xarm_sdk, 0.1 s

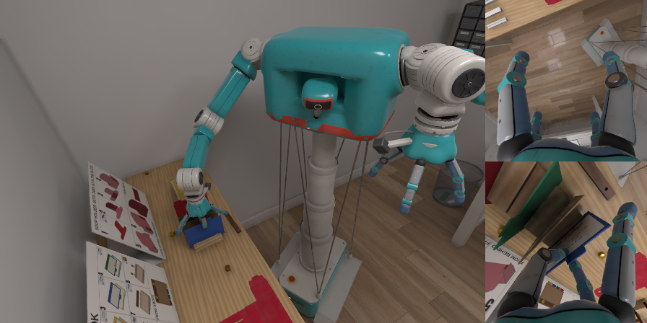R 511 -225 112, 0 0 -100, 46 89 0, 0, tips 0 -4 122, 89 0 114, 0 5 122, -92 0 112. L 410 336 472, 0 0 -100, 0 -100 0, 126, tips 0 73 123, 73 0 123, 0 -73 123, -73 0 123. Base. Camera 901 337 851, -61 -53 -59, -59 80 -11
right.set_servo_cartesian([511.1, -225.0, 112.2, -180.0, 0.0, 152.9])
right.set_gripper_position(0)
right.move_thumb(0.0, -4.0, 122.0)
right.move_index(89.2, 0.0, 114.5)
right.move_middle(0.0, 4.7, 122.4)
right.move_ring(-91.9, 0.0, 111.9)
left.set_servo_cartesian([410.3, 335.8, 471.9, 180.0, 0.1, 0.0])
left.set_gripper_position(850)
left.move_thumb(0.0, 72.7, 123.1)
left.move_index(72.8, 0.0, 123.1)
left.move_middle(0.0, -72.8, 123.1)
left.move_ring(-72.8, 0.0, 123.1)
base.move(0.0, 0.0, 0.0)

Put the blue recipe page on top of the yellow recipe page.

right.set_servo_cartesian([512.1, -225.5, 152.1, -180.0, 0.0, 152.9])
right.move_thumb(0.0, 20.1, 100.9)
right.move_index(87.0, 0.0, 116.0)
right.move_middle(0.0, -29.3, 89.4)
right.move_ring(-87.0, 0.0, 115.9)
left.set_servo_cartesian([410.1, 335.8, 472.0, 180.0, 0.1, 0.0])
